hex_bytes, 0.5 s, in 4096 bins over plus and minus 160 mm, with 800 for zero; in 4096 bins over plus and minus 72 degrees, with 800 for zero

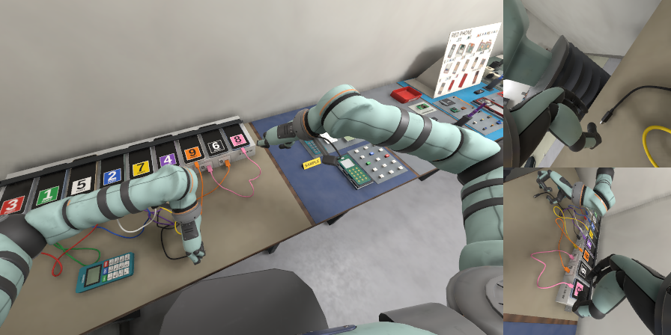R 69 365 328, 1 91 42, -100 0 2, 13, tips 14 21 91, 14 58 92, 5 36 62. L -127 523 107, 10 99 2, -27 1 96, 11, tips 14 -23 90, 15 -57 91, 5 -37 62. Base. Head -9 46. Camera 1330, 2 82 58, 100 -2 0

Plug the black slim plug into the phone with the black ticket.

800800800800800800D6780080080080080080080080080082D8028768008017E4D1C7F783B8017F37DB7FF800800800800800800800800
